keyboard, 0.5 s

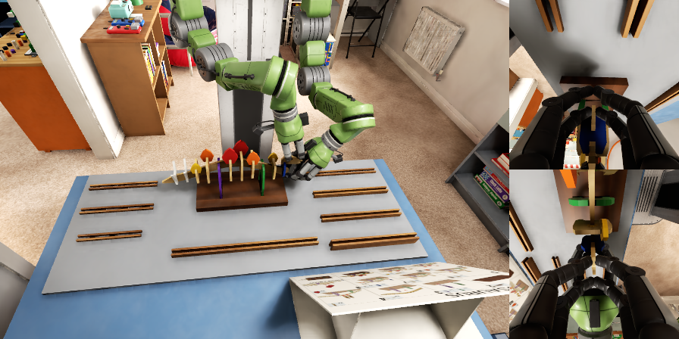R 131 531 550, 27 96 6, -12 -3 99, 0, tips 18 -8 145, 18 7 146, -18 4 146, -18 -5 145. L 140 617 550, -57 82 -6, 11 0 -99, 0, tips 19 5 146, 18 -8 146, -18 -9 147, -18 9 146. Base. Camera 698, 3 74 68, 100 -4 0

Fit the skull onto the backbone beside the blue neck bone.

R> f10 w1
